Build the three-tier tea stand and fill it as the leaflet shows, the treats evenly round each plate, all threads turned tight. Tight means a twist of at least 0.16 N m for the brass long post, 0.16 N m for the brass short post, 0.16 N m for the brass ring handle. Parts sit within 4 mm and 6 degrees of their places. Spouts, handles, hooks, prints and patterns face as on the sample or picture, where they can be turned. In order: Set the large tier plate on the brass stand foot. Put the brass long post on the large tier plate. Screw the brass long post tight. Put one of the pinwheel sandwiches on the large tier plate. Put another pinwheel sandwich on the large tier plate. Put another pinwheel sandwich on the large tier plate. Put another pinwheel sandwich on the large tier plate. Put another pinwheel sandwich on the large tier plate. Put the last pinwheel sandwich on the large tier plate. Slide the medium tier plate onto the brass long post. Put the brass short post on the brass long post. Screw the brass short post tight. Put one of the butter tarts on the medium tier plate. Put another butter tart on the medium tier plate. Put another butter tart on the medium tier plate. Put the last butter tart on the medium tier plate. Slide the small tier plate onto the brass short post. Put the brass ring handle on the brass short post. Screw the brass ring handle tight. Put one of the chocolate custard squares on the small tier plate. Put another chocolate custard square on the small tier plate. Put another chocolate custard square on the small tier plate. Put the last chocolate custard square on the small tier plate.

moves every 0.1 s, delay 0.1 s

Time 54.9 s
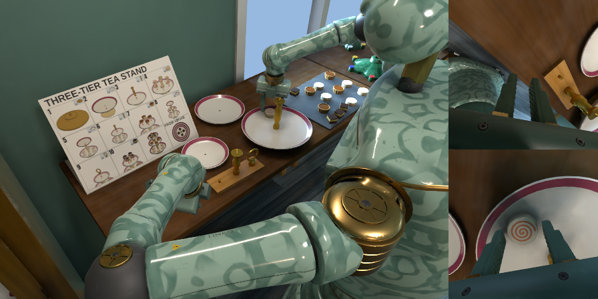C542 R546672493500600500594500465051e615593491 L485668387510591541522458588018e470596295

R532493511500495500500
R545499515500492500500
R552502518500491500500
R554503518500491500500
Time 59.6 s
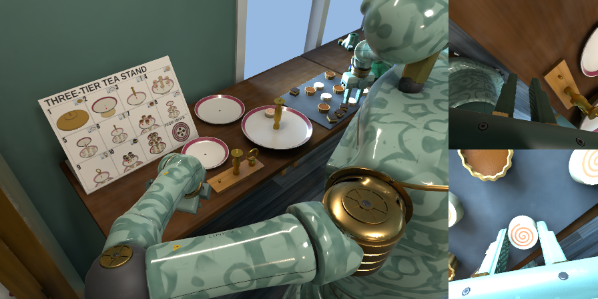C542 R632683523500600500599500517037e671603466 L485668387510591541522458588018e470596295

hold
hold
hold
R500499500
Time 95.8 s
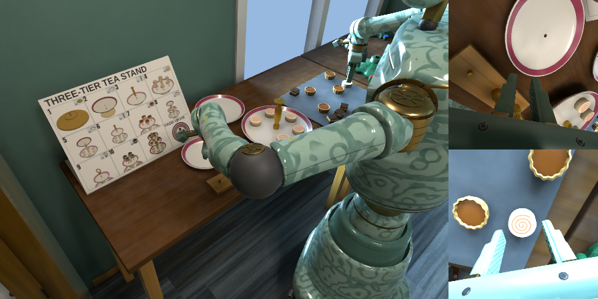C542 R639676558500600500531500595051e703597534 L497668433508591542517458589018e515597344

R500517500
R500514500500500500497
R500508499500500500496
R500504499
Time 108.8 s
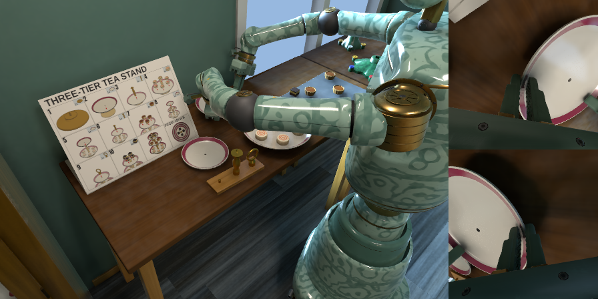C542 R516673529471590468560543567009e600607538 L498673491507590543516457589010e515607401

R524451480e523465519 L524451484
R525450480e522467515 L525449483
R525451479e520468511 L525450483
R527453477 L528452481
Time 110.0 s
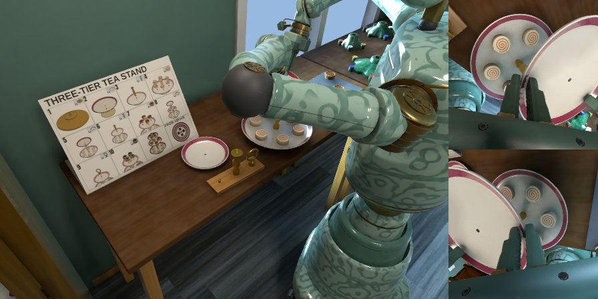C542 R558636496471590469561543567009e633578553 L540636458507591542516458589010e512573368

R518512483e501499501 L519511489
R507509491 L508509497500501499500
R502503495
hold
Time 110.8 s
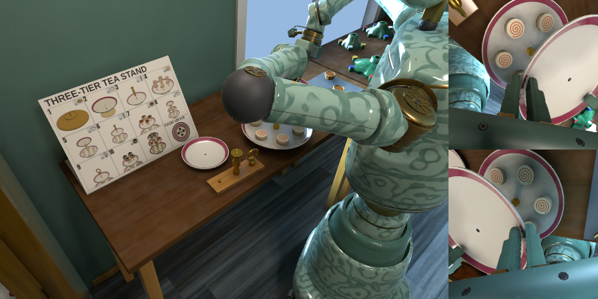C542 R564640491472590468561543567009e636578553 L546640453508590542517457589010e512574365

R501505495 L502504501
R501506496 L502504502
R501506497500498500500 L502505502
R500506496 L501505502
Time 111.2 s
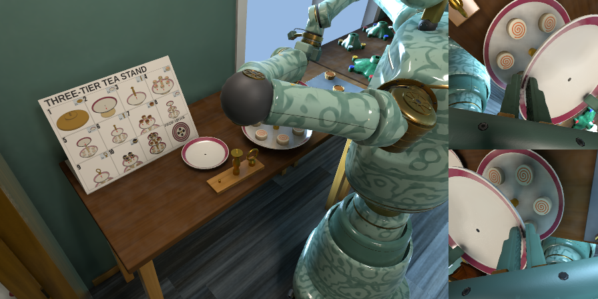C542 R565642491472590468561543567009e636579553 L546642452508590542516457589010e512575365

R500503496 L501503502
hold
hold
R500504497 L501503502
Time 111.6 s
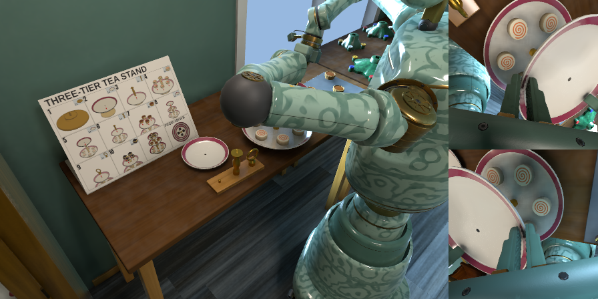C542 R565643491472590468561543567009e635580554 L546643452508590542517457589010e512576365

R500507497 L501506502
R500508496 L501507502
R500508496 L500508503
hold
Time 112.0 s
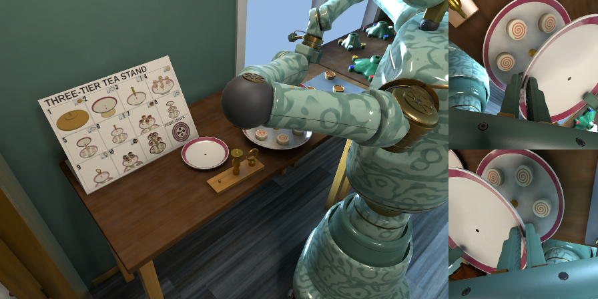C542 R565643491470590468559544568009e636580554 L546643452507590543518456588010e512576365

hold
hold
R500506497 L501505503
R500504497 L501504503
R501503496 L502503502
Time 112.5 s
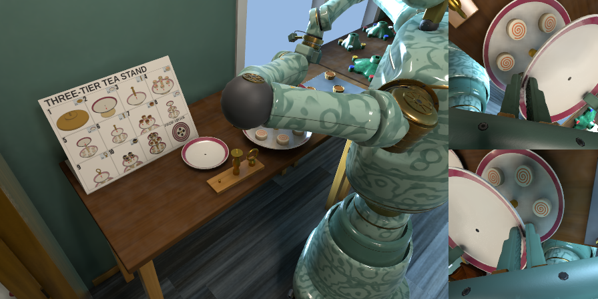C542 R565643491470590468559544568009e636581554 L546643452507590543518456588010e512576365

R503503495 L503503501
R503503496 L504503502
R503503497 L504503503
R502503499 L503503505
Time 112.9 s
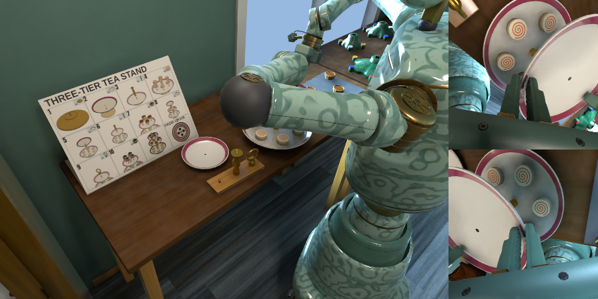C542 R565643491471590468559543568009e636580554 L547643452507590543518456588010e512576365

R501503499 L501503506
R499503499 L499503506
R498503499 L498503505
R497503499 L497503505
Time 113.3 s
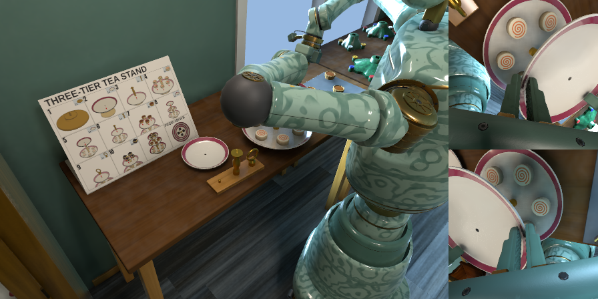C542 R565643491471590468560543568009e636581554 L547643452508590542518457588010e512576366

R496503498 L497503504
R496503496 L497503502
R497503495 L497503501
R498503494 L498503500
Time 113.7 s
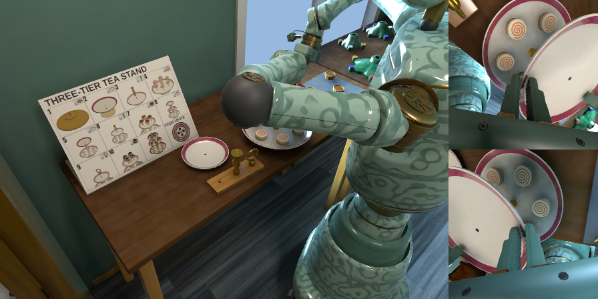C542 R564643491472590468560543568009e635580554 L546643453508590542518457588010e512576365

R500501494 L500501500
R501500493 L502499499
R502500493 L503499499
R502500494 L503499500
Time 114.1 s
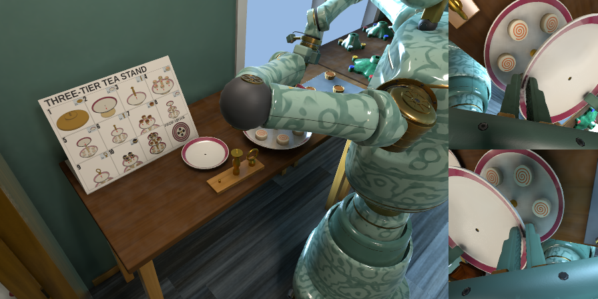C542 R564644491472590468560543568009e634581554 L546644452508590542518457589010e511577365

R503500494 L504500500
R503500496 L504500502
R501501497 L502500503
hold
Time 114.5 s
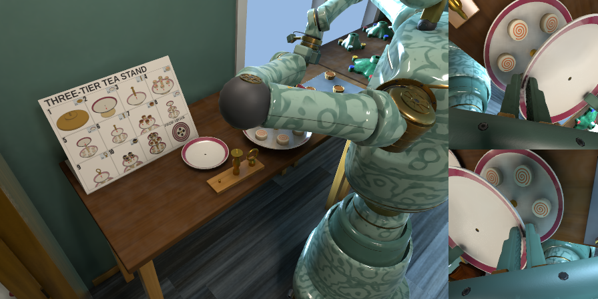C542 R564644491472590468560543568009e635581554 L546644452508590542518457589010e511577365

R501500496
L502500502
hold
R501500496 L502500502
R501503496 L502503502
R501506496 L502506502
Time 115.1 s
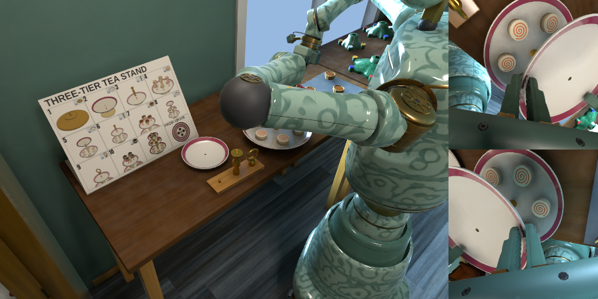C542 R564645491472590468560543568009e635581554 L546644452508590542517457589010e511577365

R501506496 L502505502
R501503496 L502503502e500497506
hold
hold
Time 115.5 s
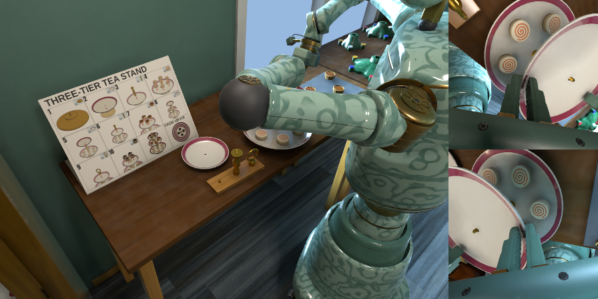C542 R564647491472590468560543568009e635582554 L546646452508590542517457589010e511578366

hold
R501501496501499500510 L502500502499499500510
L502500502499499500509
hold
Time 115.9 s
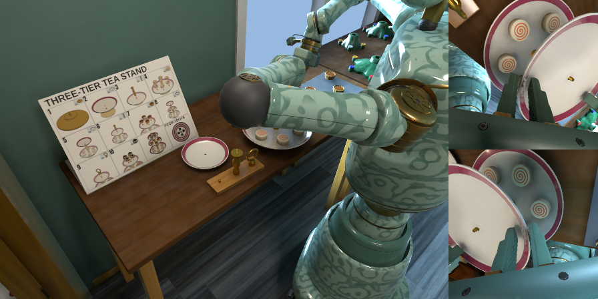C542 R564647490472590468559543568019e635582554 L546646453508590542517457589020e511577366

hold
R502495502 L498494496
R504487505 L495484489499500500500
R502483512 L486484480495498501500
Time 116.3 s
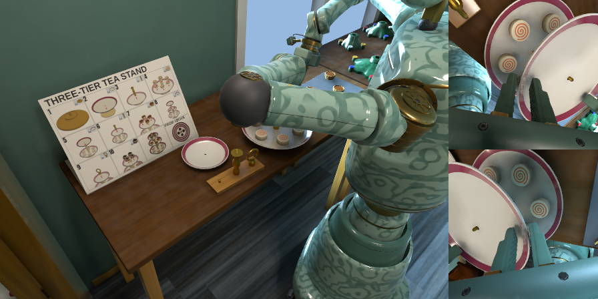C542 R565646491472591468559542569019e634581554 L546645452508591541517458589019e511576366

R498483522 L472496471489496502500
R492489530 L460509467484494502533
R487495535 L455515465482493502500
R487499532 L454517464481493502500
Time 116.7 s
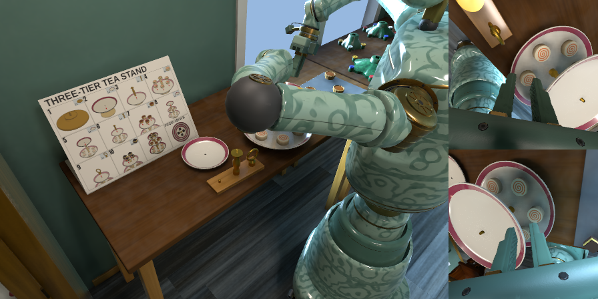C542 R563640501472591468559542569019e640580554 L532644440503597526511474596037e514573358

R491500523 L455517464482493501500
R495500513 L464517469485494501500
R498500505 L476518479490496501500
L488514489494498501500
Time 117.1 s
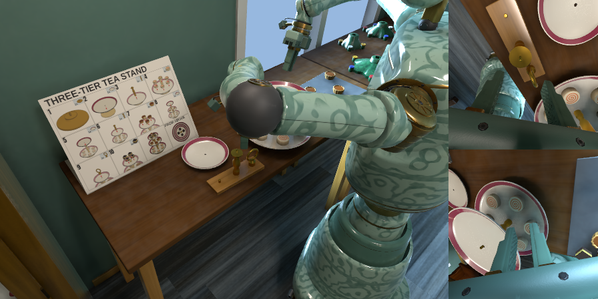C542 R560640510472591468559542569019e642582555 L515651427501600503503497600052e514574356

L496506496
hold
L500500500
hold
L499504501
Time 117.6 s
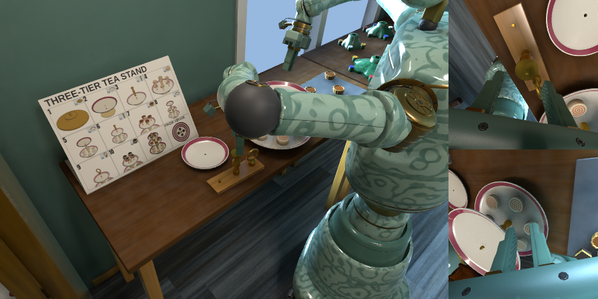C542 R560640510472591468559542569019e642582555 L513654425500600500501500600052e513575357

L496511502
L495517503
L497519502
L499518500
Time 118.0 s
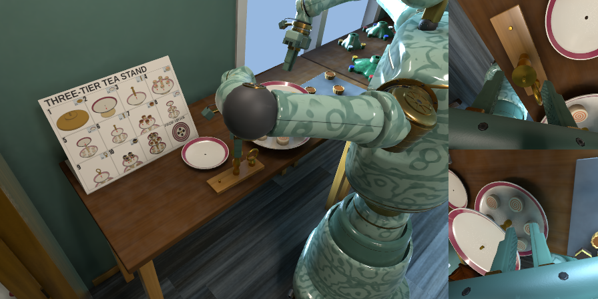C542 R560640510472591468559542569019e642582555 L512659426500600500501500600052e512577358

L501516499
L501512499
L500506500
L500502500
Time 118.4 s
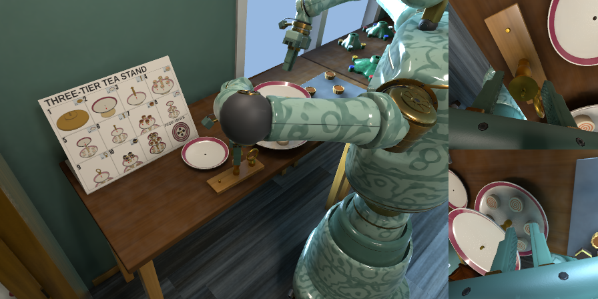C542 R560640510472591468559542569019e642582555 L511665426500600500501500600052e511581360

hold
L501499499500500500460
L501499499500500500460
L500500500500500500465
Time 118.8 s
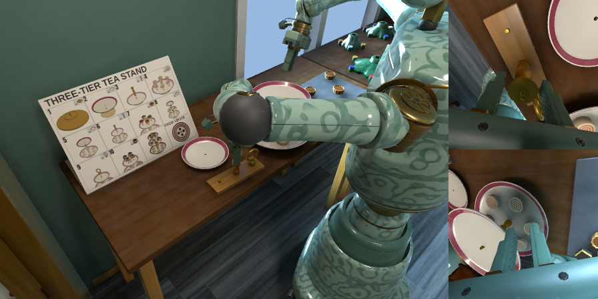C542 R560640510472591468559542569019e642582555 L511666426500600500501500600035e511582360

hold
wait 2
L501488501
L502476503500499500500
L506468508500497500500
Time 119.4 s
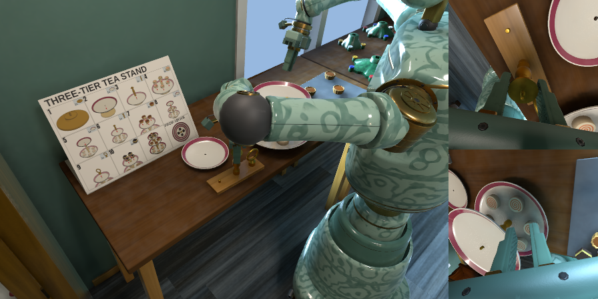C542 R559640510472591468559542569019e642582555 L511664426500600500501500600035e512581360

L510464514500496500500
L513459518500494500500
L515456521500493500500
L516455522500493500500
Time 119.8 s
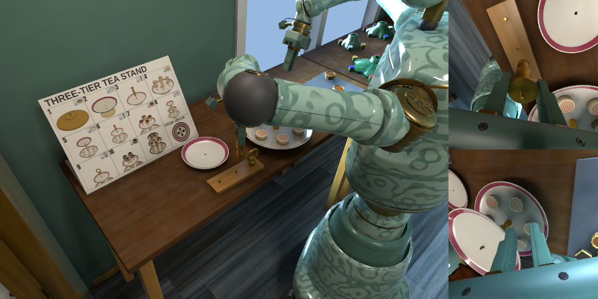C542 R559640510472591468559542569019e642582555 L515649431500600500495500600035e513571363

L516455523500493500500
L517458525500492500500
L519462528500492500500
L524471533500492500500
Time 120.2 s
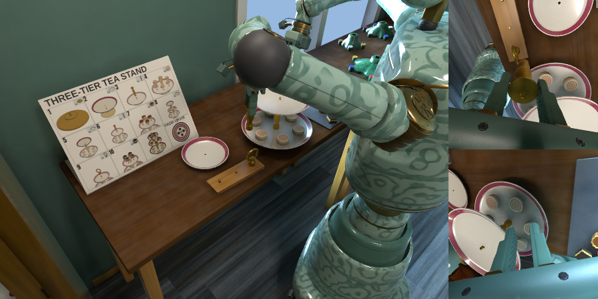C542 R560640510472591468559542569019e642582555 L523630441500600500484500599035e518558371

L527480538500492500500
L529490541500492500500
L530496542501492500500
L529498540501493500500
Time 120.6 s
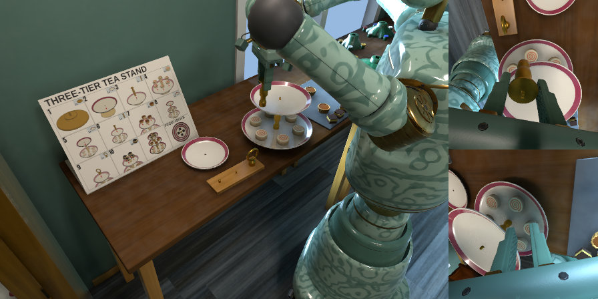C542 R560640510472591468559542569019e642582555 L534621457500600499472501596035e525549388

L526500537501494500500
L519505527501495500500
L511510515
L504508505
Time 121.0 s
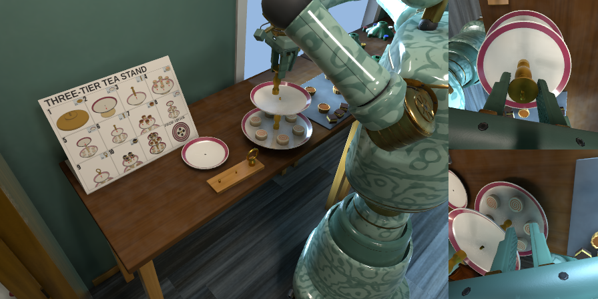C542 R560640510472591468559542569019e642582555 L546622472500600499463501593035e532548404

hold
hold
hold
L504500501
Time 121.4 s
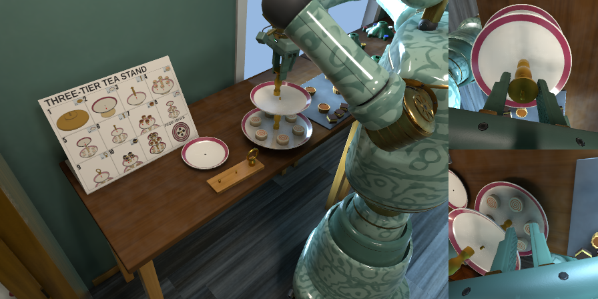C542 R560640510472591468559542569019e642582555 L547624474500600500463500593035e532549405

L508501502
L509503502
L507505502
L504506501
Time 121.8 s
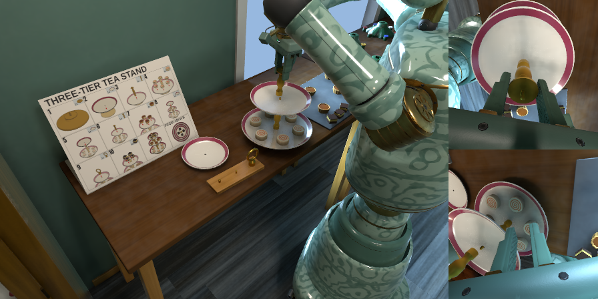C542 R560640510472591468559542569019e642582555 L549625474500600500463500593035e533549407

L502505500
L501506499
L500507499
L500505500
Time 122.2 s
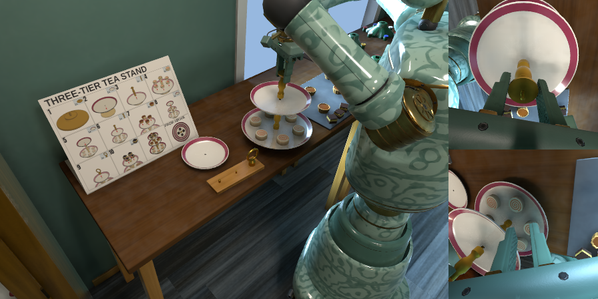C542 R560640510472591468559542569019e642582555 L550628475500600500463500593035e533550408

hold
hold
L501501500500523500500
L501501500500547500500
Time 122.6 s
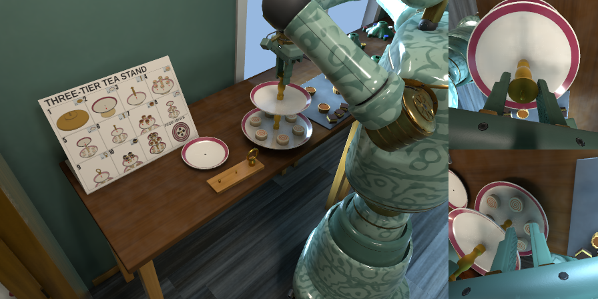C542 R560640510472591468559542569019e642582555 L550629475500600500463500593035e532550408

L501501500500556499500
L501500500500557499500
L501500499500557499500
L501500499501557499500
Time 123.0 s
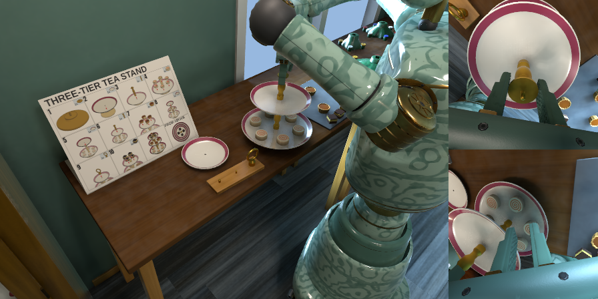C542 R559640510472591468559542569019e642582555 L550629475500600500536500593035e526559408

L501500499501558499500
L501500499501558499500
L501500499500557499500
L501500499500557499500
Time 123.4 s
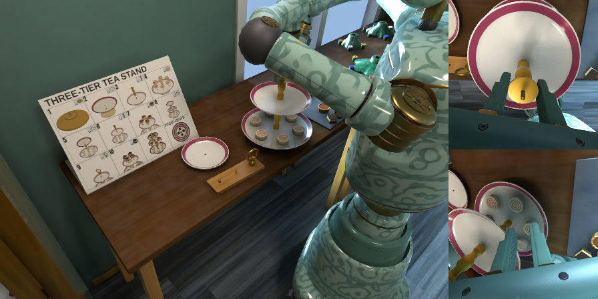C542 R560640510472591468559542569019e642582555 L550629475499600500594501534035e521570408

L501500499500557499500
L501500499500557499500e494530502
L501500499500557498500
L500500499500557498500
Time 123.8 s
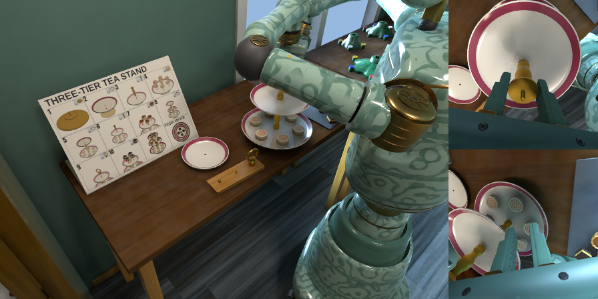C542 R560640510472591468559542569019e642582555 L550629475499600500587501451035e519580409

L500500499500557499500
L500500499499557499500e501525505
L500500499499556500500
L500500500500556500500
